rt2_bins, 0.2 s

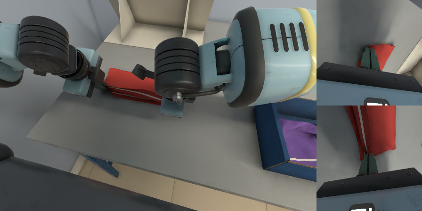R 486 32 22, 41 0 -91, 91 1 41, 2. L 489 264 24, 41 0 -91, 91 1 41, 2. Base. Head 14 55. Camera 229 18 363, 56 14 -82, 24 -97 0

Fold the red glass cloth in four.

0 127 128 128 129 132 128 228 128 128 128 129 132 128 227 128 128 128 128 128
